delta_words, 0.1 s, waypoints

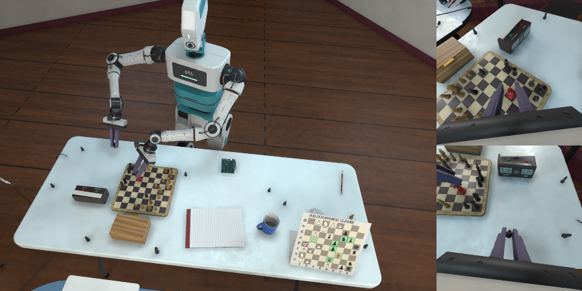R -574 1353 1097, -11 86 -49, -97 0 22, 17. L -407 1354 898, -47 80 -37, -62 0 79, 31. Base. Camera 2173, 3 77 64, 100 -4 0

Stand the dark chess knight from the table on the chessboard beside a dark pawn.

R right 30 near 50 tipaway 0 close 17 L right 20 up 40 ccw 1 open 5
